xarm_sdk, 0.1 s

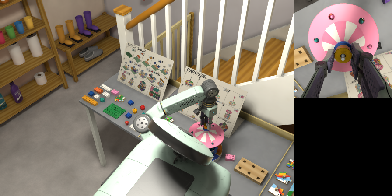R 606 97 225, 0 -1 -100, 47 88 -1, 32. Base. Camera -452 -335 1448, 59 45 -67, 56 -82 -6
arm.set_servo_cartesian([605.8, 96.5, 225.2, -179.5, 0.0, 151.9])
arm.set_gripper_position(224)
base.move(0.0, 0.0, 0.0)

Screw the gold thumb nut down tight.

arm.set_servo_cartesian([607.7, 98.3, 224.3, -179.5, 0.2, 151.9])
arm.set_gripper_position(155)
